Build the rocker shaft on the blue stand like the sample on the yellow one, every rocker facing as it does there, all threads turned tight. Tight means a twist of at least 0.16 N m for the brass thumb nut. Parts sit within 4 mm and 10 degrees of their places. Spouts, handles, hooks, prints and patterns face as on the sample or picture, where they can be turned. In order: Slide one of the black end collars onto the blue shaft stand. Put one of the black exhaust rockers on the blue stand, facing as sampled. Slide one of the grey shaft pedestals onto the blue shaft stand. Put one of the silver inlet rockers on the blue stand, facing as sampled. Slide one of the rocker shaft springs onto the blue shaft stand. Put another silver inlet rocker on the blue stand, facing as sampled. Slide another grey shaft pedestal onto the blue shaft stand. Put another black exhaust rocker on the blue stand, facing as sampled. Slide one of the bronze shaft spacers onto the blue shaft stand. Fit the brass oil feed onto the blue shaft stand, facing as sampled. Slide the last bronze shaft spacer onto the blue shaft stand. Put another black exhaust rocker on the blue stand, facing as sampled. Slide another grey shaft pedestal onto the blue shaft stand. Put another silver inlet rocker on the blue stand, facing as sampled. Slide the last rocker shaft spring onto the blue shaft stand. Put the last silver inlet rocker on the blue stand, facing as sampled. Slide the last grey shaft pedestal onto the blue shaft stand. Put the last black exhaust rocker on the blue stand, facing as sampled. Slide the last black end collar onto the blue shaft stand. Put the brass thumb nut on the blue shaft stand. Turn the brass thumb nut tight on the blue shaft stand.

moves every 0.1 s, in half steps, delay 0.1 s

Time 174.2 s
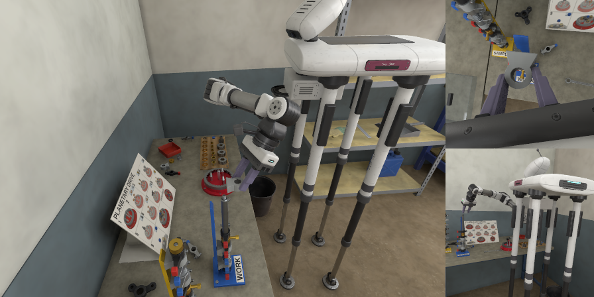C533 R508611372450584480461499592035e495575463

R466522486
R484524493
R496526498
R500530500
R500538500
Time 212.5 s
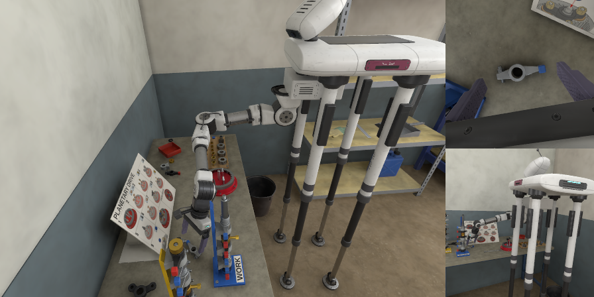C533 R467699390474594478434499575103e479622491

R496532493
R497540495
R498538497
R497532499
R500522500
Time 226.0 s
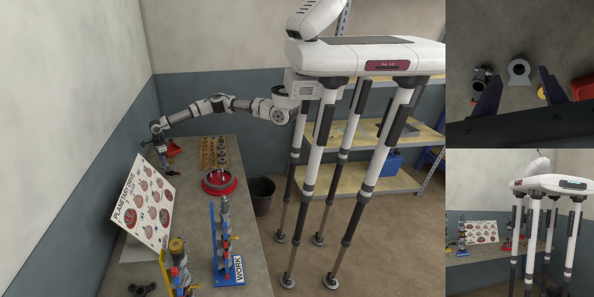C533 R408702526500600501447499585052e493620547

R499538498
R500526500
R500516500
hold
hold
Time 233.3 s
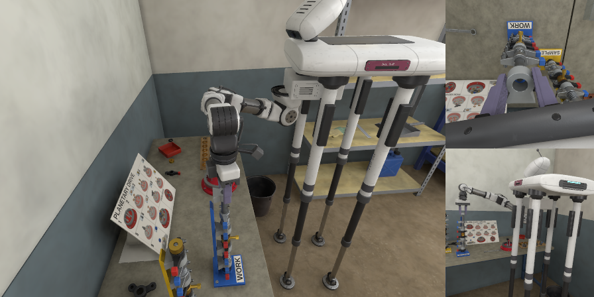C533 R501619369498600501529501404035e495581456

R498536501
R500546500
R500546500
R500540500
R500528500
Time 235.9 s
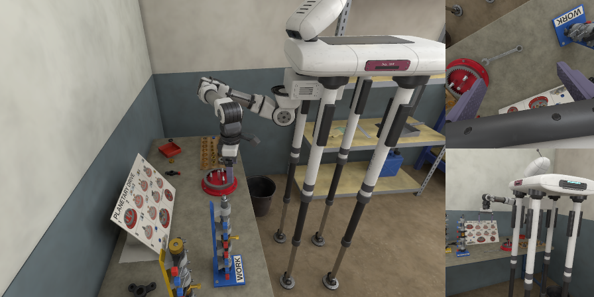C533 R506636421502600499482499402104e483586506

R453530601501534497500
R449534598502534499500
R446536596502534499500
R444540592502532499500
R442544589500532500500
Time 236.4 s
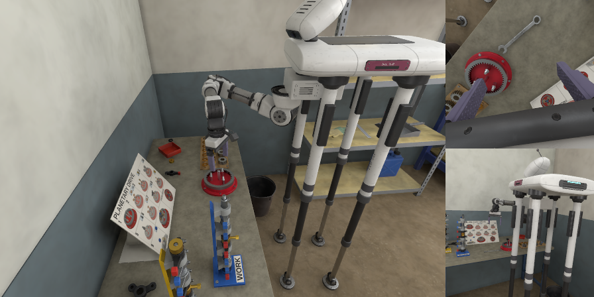C533 R493645447503600498453500412104e490591536

R438548584501534502500
R435550579501534502500
R431552575502532499500
R428556571502532499500
R427558569501534502500
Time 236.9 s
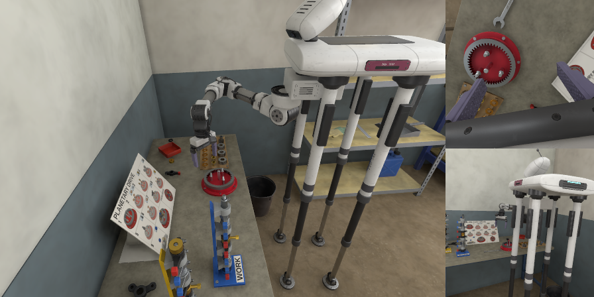C533 R476658468503600498429501429104e500599555

R428560567502532503500
R427560565501532502500
R426560563503532501500
R426562563503532501500
R426560563501532502500
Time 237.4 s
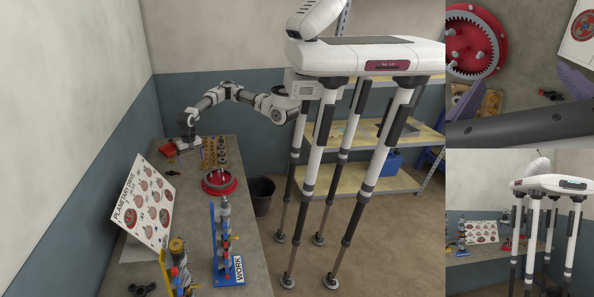C533 R457674485502600499412501453104e505607562

R426560563501532502500
R424560564504532502500
R426562563503532501500
R428560562501532502500
R429558561501530502500
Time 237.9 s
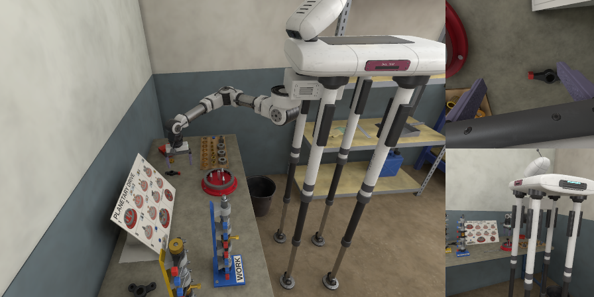C533 R438690502501600499402501481104e505615561

R435552555503528501500
R451540539501522502500
R468524524501514502500
R484510512501506502500
hold
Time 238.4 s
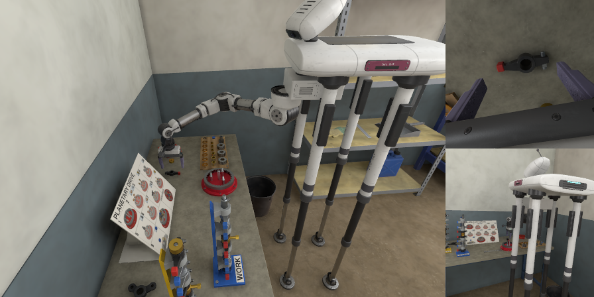C533 R425700513501600500400501500104e501622557

hold
hold
hold
R498508497
R496518493
R497530490
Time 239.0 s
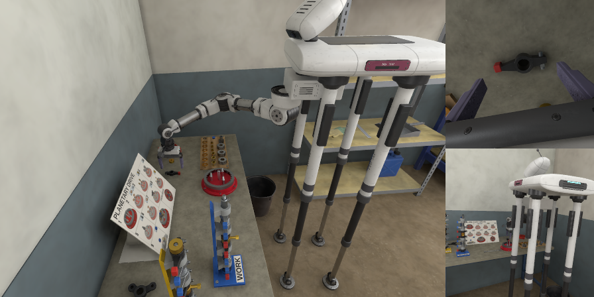C533 R424701513500600501400500500104e501622557

R498538492
R500538496
R499532498
R500520500
R500512500
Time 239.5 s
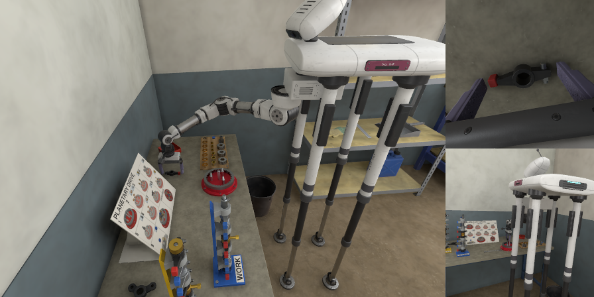C533 R424710511501600501400501500104e500626554

hold
R500502500
R500500500501500502473
hold
hold
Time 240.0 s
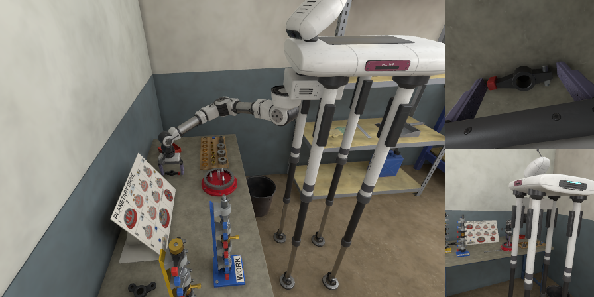C533 R424711511500600501400500500100e500627554

hold
hold
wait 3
R500492500
R500480500499500498500e501498502
R501460497499502498500
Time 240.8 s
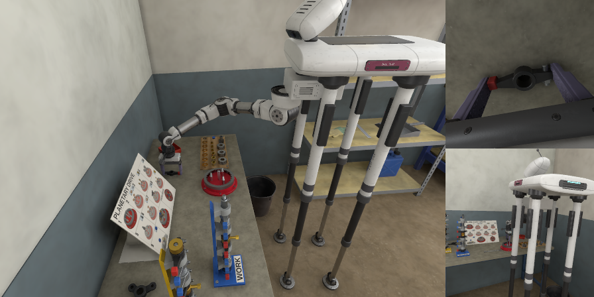C533 R424711511500600501400500500087e500627554

R502444492500504500500
R507426477500508500500
R514416461497514499500
R520412444497520499500
R522414433497522499500
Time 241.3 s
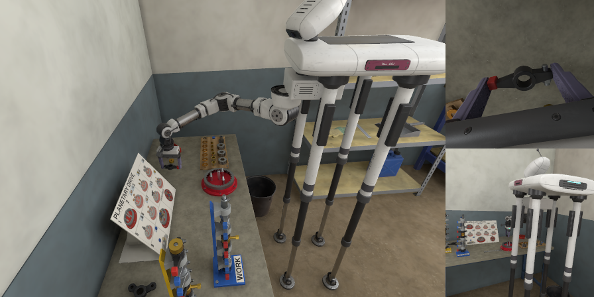C533 R425695507500600500400500507087e500620556

R526418426496524500500
R526422423496528500500
R527424421496530500500
R528426418496528500500
R529428417497528502500
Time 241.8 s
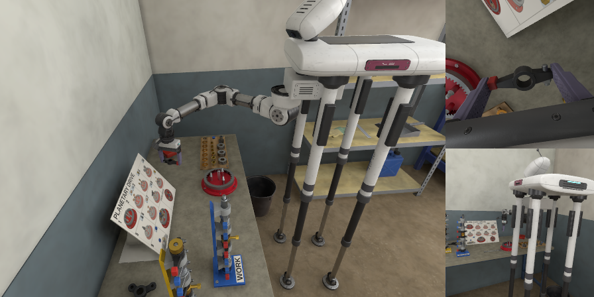C533 R432674488499600497405500530087e497609553

R529428417497530502500
R529428417496530500500
R528430418496530500500e479472461
R528430418497528502500e480470459
R527430416498528504500e482460455
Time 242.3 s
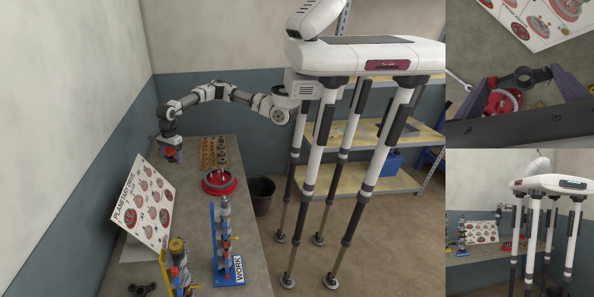C533 R440655466496600494416500554087e493600545

R529428417497530502500
R529430417497530502500
R528430418497530502500
R528430418498530504500
R529430417498528504500
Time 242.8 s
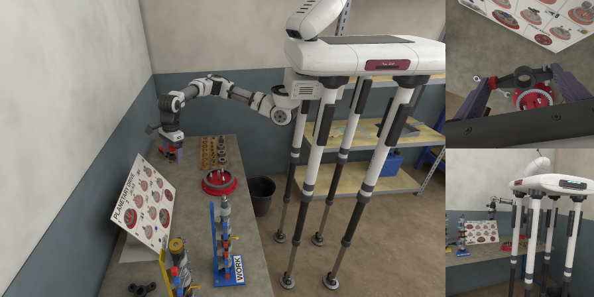C533 R447637445492599493433500574087e488589531

R531432416498528504500
R535436416498528501500
R542442414498528501500e489484420
R546448414500526500500e490492417
R551456413500524500500e499482414
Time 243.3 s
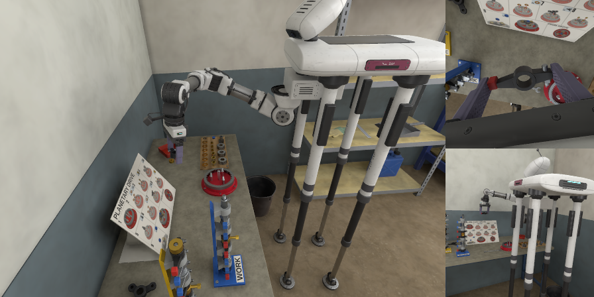C533 R456620422487599494455499589087e487578512

R557460412500524500500
R562466413501522497500
R568474415501520495500
R570484415501518495500
R574492418501516495500
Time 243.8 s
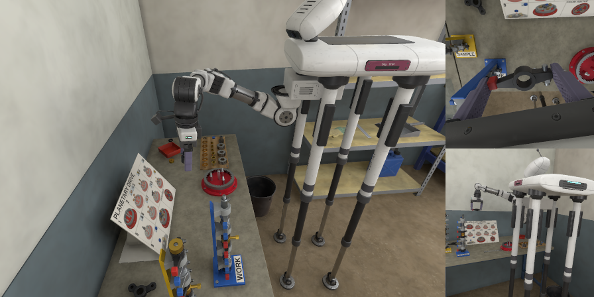C533 R471610400489599498474499597087e489572489

R577498419500516493500
R581504421500514493500
R583508424501512490500
R580510428501510490500
R573510435499508491500
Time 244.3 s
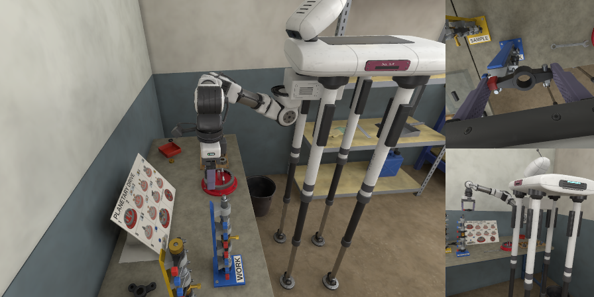C533 R492610379495600500488499599087e495572467

R555508453499506494500
R535504469500504496500
R517502485
hold
hold
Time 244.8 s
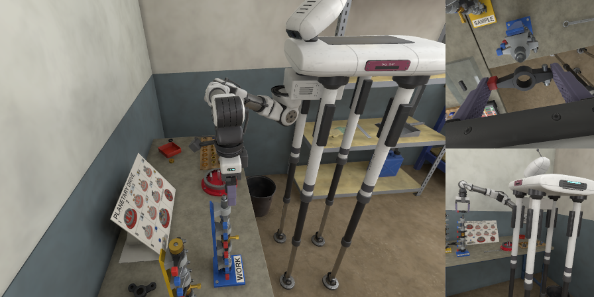C533 R505612368500600500493500600087e499573456

hold
R488500500
R478504499501500502500
R474514499
R480522498
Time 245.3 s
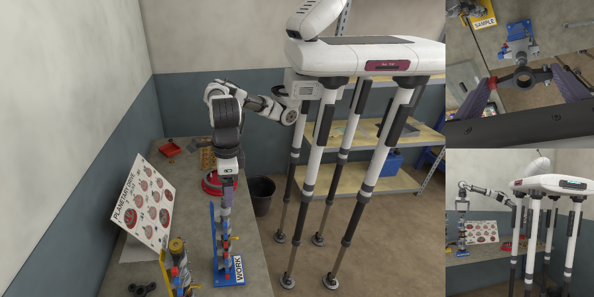C533 R502613367499600501493499600087e499574456

R488526500
R496526500
R500524500
R500524500
R500530500
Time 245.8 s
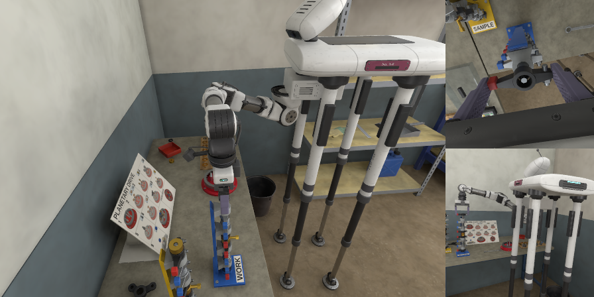C533 R500620367499600501493499600087e497577456

R500532500
R500526500
R500516500500500500514
hold
hold
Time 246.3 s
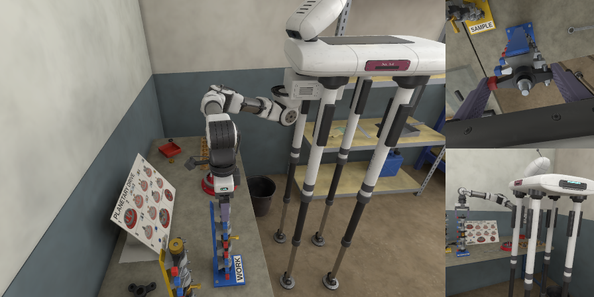C533 R500626367499600501493499600087e496579457

hold
R500500500
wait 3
R508498502
R520496502
R539492502
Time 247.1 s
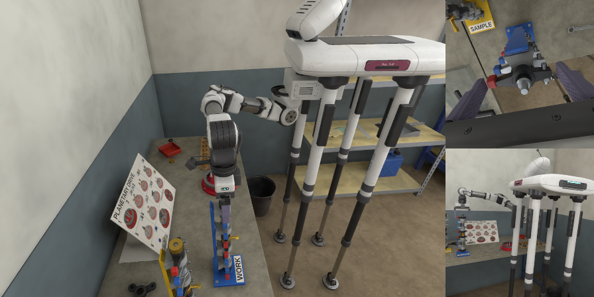C533 R501626367499600501493499600101e496579457

R556488504
R576482506
R583482513500500500460e506486499
R551498546501502502460e482504527
R506516580501506506460e459518564
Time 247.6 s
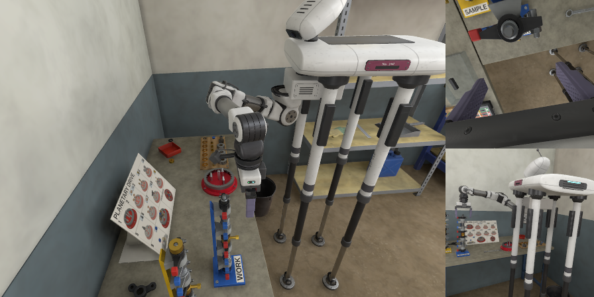C533 R518623370499600500493500600101e497576457

R471528599501508509500e453518589
R459530602501508509500e461506598
R455530600501508509464
R452532599501508509500
R449532598501508509500
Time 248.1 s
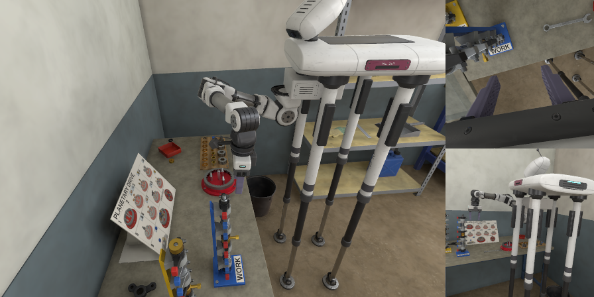C533 R510630395490600500500500600061e488578478

R449532598501508509500
R451530597501508509500
R451530597502508508500e499514599
R451532597502508508500
R450532595503508510500
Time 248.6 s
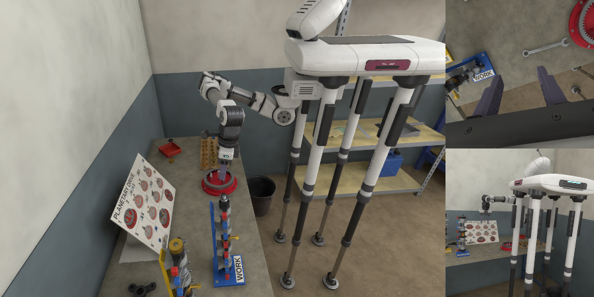C533 R497638421483599502507500600050e485580506

R451532597502506511500
R451530597501506509500
R451530597501508509500
R448532597503508510500
R451532597503508510500
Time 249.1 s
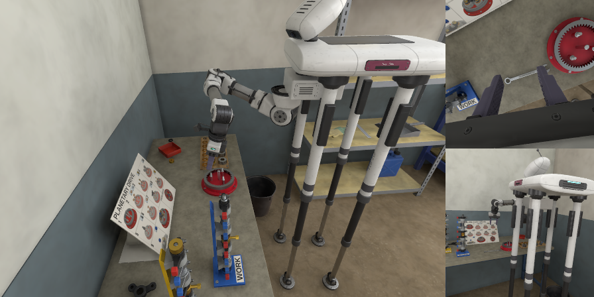C533 R484646446475597504514500599050e491583532

R451532597502508508500
R451530597501508509500e549526585
R449530598502508511500
R451532597503508510500
R451532597503508510500
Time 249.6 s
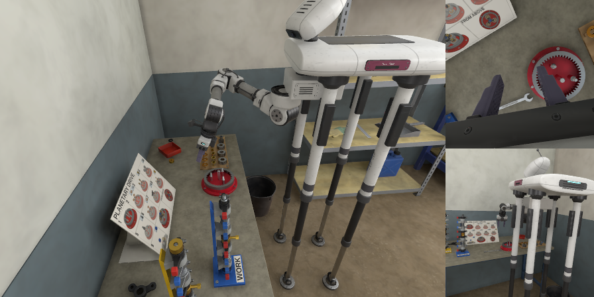C533 R470655472467594507520500598050e503589555

R450532595503508510500
R451530597503508510500
R451530597503508510500
R451532597503508510500
R451532597502508508500
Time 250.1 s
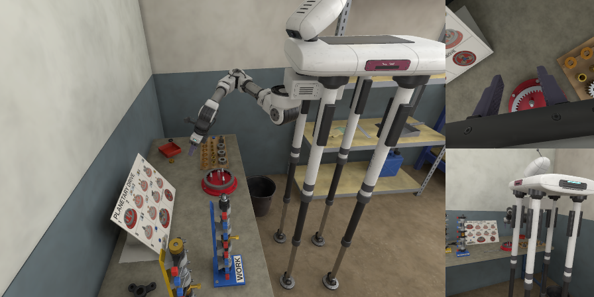C533 R458663497461591512527499596050e517594570

R451530597502508508500
R451530597503508510500
R451532597503508510500
R451532597503506510500
R451530597503506510500
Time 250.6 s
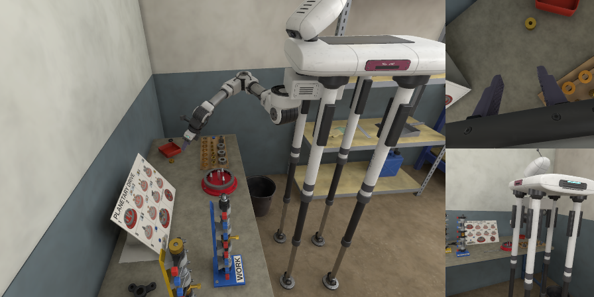C533 R443672525454587518535499594050e531601579

R451530597503508510500
R451530597503508510500
R451532597503508510500e514520508
R451532597503508510500
R451530597505508509500
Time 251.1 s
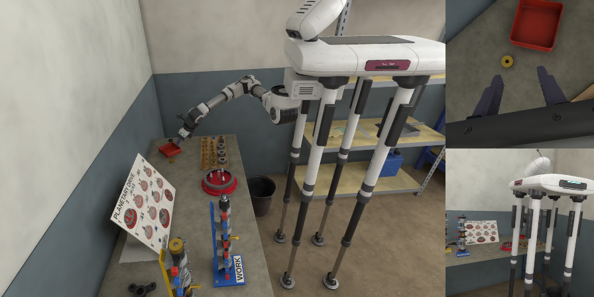C533 R431680548450583523540499591050e535606581

R453532596505508509500
R453530596505508509500
R453532596503508510500
R451530597503508510500e487528494
R450532595505508509500e477530488
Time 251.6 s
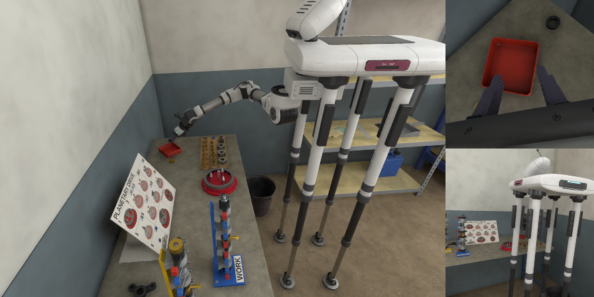C533 R419688574446578530547499588050e534614581

R450530595505508509500e470532485
R452532594505508509500e468534482
R453530592505508509500
R456526582505506509500
R467520562504504507500
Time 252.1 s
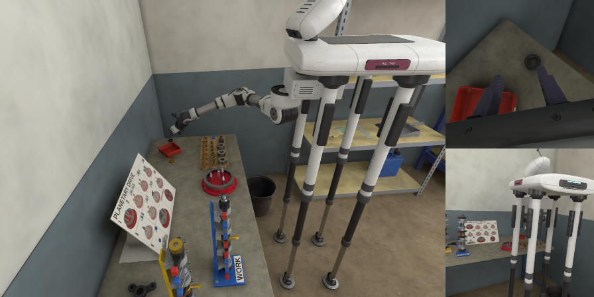C533 R405697601442573538553498585050e525624576

R479512538503504505500
R487504517
hold
hold
hold
hold
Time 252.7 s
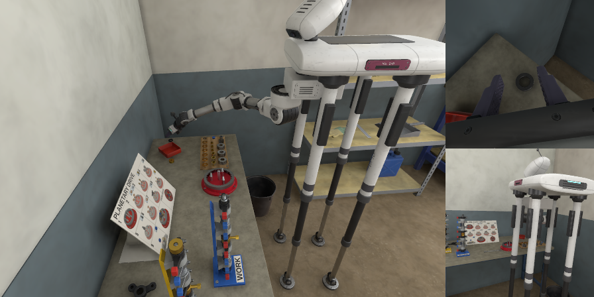C533 R402698606441571540555499584050e522627574

R498508501
R495518503498500501500
R492532507
R491538508
R494538506
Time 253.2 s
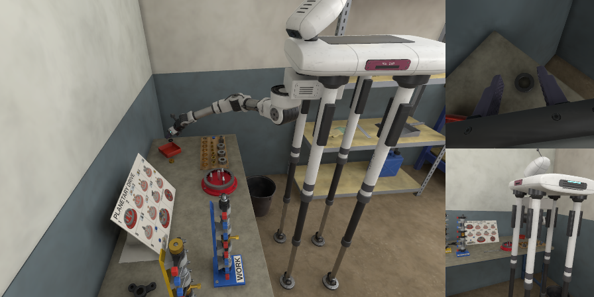C533 R401704607441571539555499584050e520631572

R497530502
R501520502
R500514500
hold
hold
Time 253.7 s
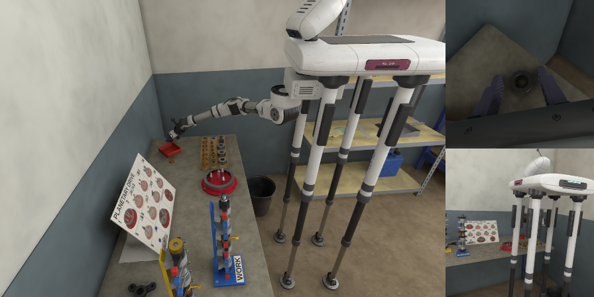C533 R401709608441571539555499584050e518634570

hold
R501500502500502500473
hold
R500500500
hold
hold
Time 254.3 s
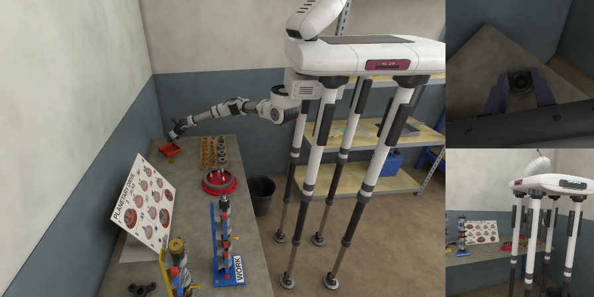C533 R401709608441571539555499583032e518634569

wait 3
R500490500
R501478497500498500500
R502460492500496500500
R508448481500494500500
R520442455499486498500e540450535
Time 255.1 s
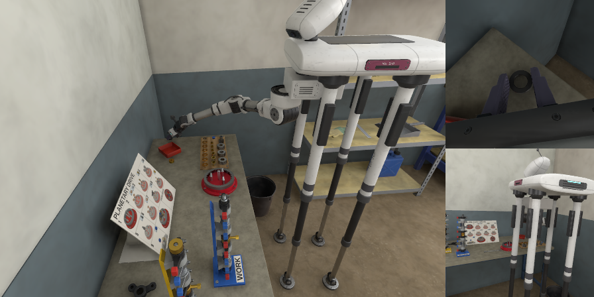C533 R401704606441571538554499584032e520631571

R529440429499476498500
R535444411500468500500
R539450402500466500500
R540454396500464500500e553454526
R541458394498464501500
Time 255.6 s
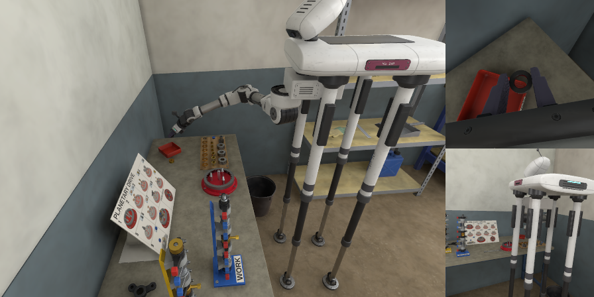C533 R410689586434571524533499595032e533620581

R542460391497462499500
R542460391499462498500e535452512
R542460391500462500500e527448507
R543462393500462500500e520450502
R544464392499462498500e519452500
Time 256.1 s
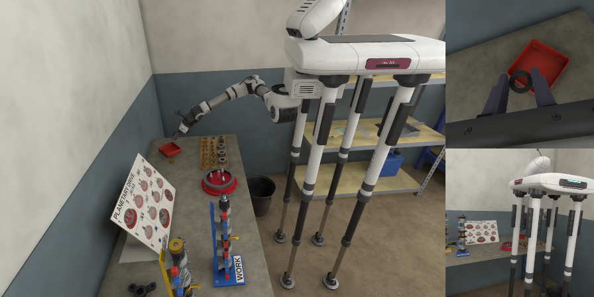C533 R421679558429571501500499600032e543607584

R543458393499464498500e512446497
R543460390498464501500e505442492
R542462391498462501500e501444490
R543462393500462500500e500446488
R544460392500462500500
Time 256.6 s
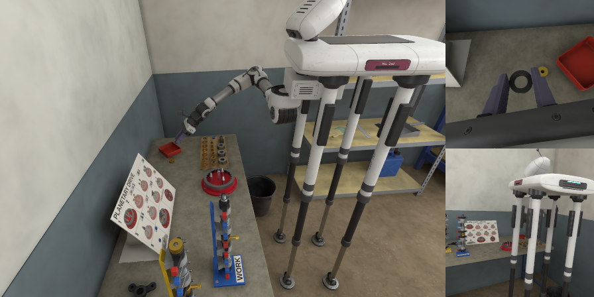C533 R432669531433571478468499595032e546594583

R544460392499462498500e498472492
R543460393497464499500e496494498
R543460393498464501500e491498496
R543460393500462500500
R544460392500462500500
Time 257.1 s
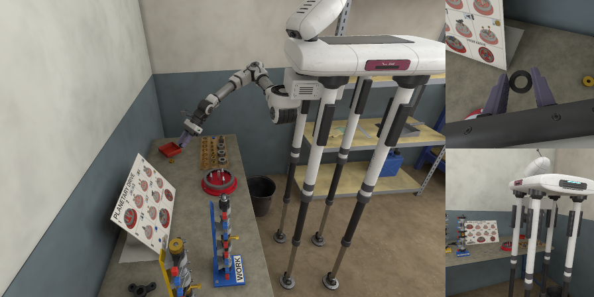C533 R444658503444571457439499579032e545588581

R545462393500464500500
R545462396499464498500
R545462396499464498500
R544460394498464501500
R544460394498464501500
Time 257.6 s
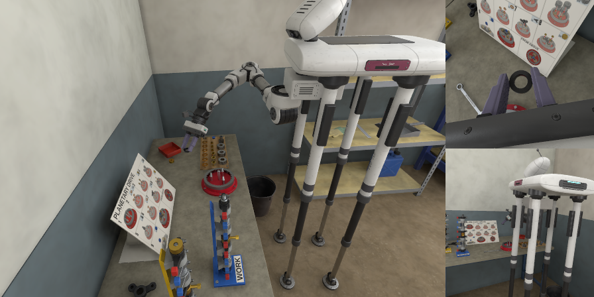C533 R457647472463571440415500552032e534587577

R545460396500464500500
R545462396500464500500
R545462396500464500500
R545462396497464499500
R543462397497464499500
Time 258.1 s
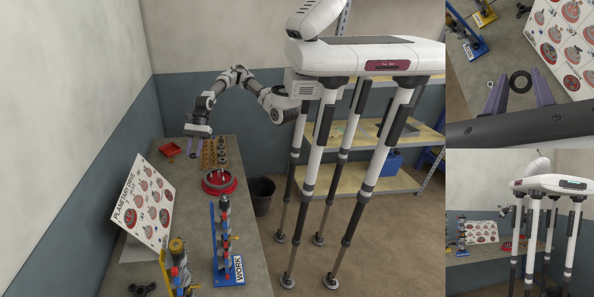C533 R468638448482572432403500525032e520588570

R543462397500464500500
R546460398500464500500
R546460398500466500500
R544462399500466500500
R542462400498464501500
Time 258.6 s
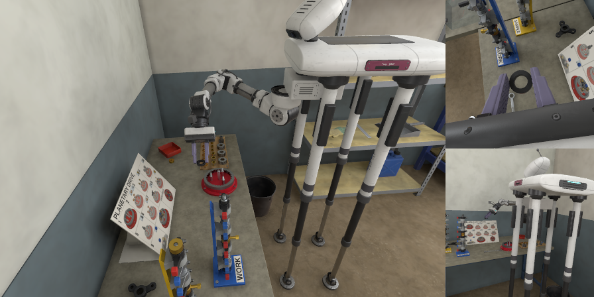C533 R480628421505572430400500493032e501589552

R542462400497464499500
R544462399500466500500
R544462399500466500500
R543462401500466500500
R541464405498468501500
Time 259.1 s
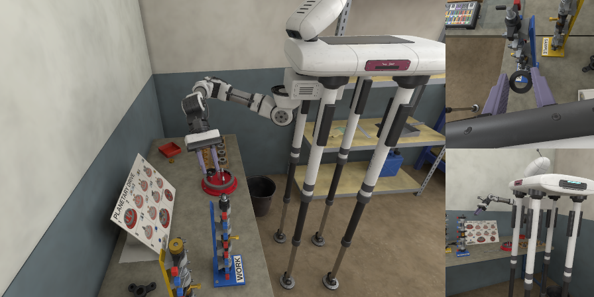C533 R491618394527571436408500461032e486590525

R539466413498470501500
R529474436500478500500
R517484459500486500500
R506492480
hold
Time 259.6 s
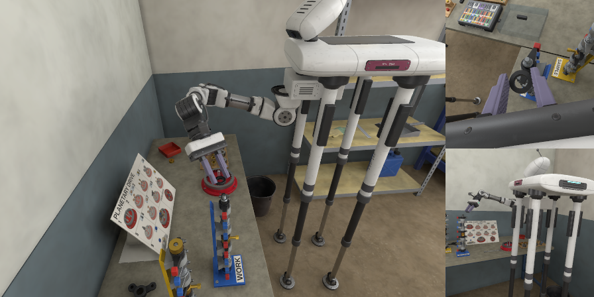C533 R499611377540571443418500443032e481590500

R500500500
hold
R502500499
R503500486
R507502473
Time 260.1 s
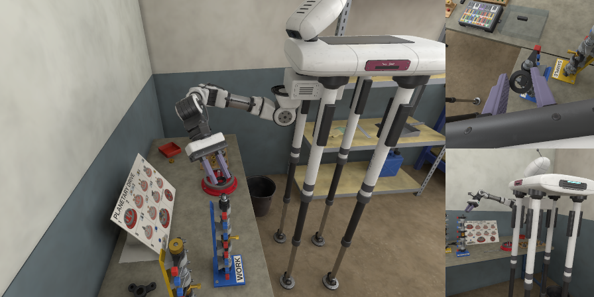C533 R499611377540571442418500443032e481590499

R510510459
R511518452
R509524464497500499500
R505526485
R500526500
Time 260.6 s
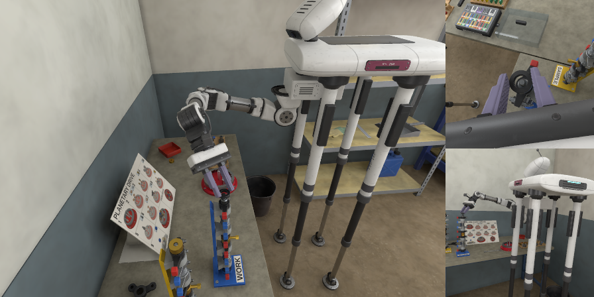C533 R502616367540571442418500443032e481592490

R498524501
R500522500
R500518500501500502511
hold
R500502500
